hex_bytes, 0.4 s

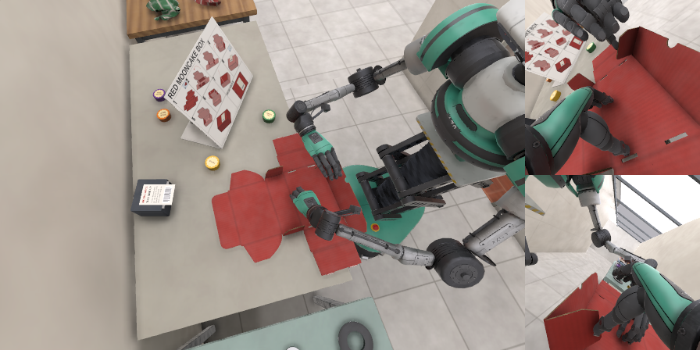R 203 751 360, 30 79 -54, 35 -62 -70, 96, tips 16 -14 122, 21 103 125, 4 104 125, -13 104 121, -27 100 104. L 133 839 245, -1 100 1, 31 1 -95, 93, tips 15 7 124, 21 -98 126, 4 -102 125, -13 -103 122, -28 -102 104. Base. Camera 1639, -3 91 41, 100 3 0

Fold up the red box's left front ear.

6C86F97B0B1574893700080380F7FF8008008008008008007FF8117F88008008008AA94A5E691D7ED72A28B7FD7A28097FE8898077FF85E80D7FF83C8017FE85E821800800800
